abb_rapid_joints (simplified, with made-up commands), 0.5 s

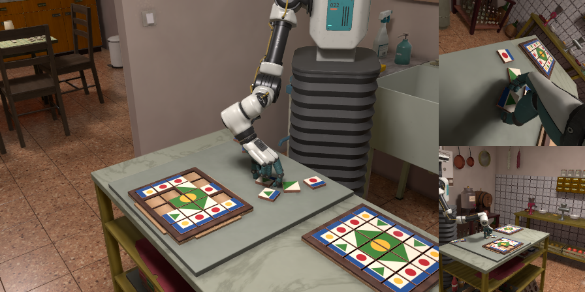R joints 20 10 84 44 -89 -65, 484 -204 31, 0 0 -100, 38 92 0, 59, tips 15 10 124, 24 83 125, 6 84 125, -10 40 66, -21 39 60. Torso joints 441. Base. Camera 1690 -73 751, -87 -20 -45, -21 98 -3
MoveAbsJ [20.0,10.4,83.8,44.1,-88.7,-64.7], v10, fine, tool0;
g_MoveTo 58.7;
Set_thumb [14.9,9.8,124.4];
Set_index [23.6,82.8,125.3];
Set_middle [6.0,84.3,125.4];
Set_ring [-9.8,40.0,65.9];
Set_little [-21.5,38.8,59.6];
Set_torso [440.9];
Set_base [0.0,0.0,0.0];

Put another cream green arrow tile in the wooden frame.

MoveAbsJ [20.0,10.4,83.7,44.0,-88.7,-64.7], v10, fine, tool0;
g_MoveTo 33.9;
Set_thumb [14.8,16.3,124.4];
Set_index [23.7,76.4,125.4];
Set_middle [5.9,78.1,125.5];
Set_ring [-9.8,39.9,65.9];
Set_little [-21.0,39.1,59.8];
Set_base [0.0,-0.1,0.0];
